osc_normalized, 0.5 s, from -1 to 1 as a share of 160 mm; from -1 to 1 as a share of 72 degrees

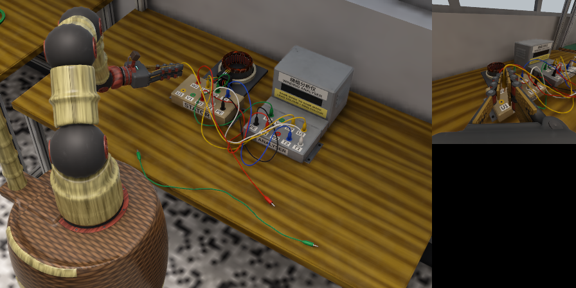R 723 252 171, 85 -47 -21, -48 -87 0, 10. Base. Camera -552 -735 1511, 57 37 -73, 55 -84 1

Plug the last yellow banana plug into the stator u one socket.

[0.109, -0.003, -0.396, -0.048, -0.114, 0.114, 1.00, 0.000, 0.000, 0.000]
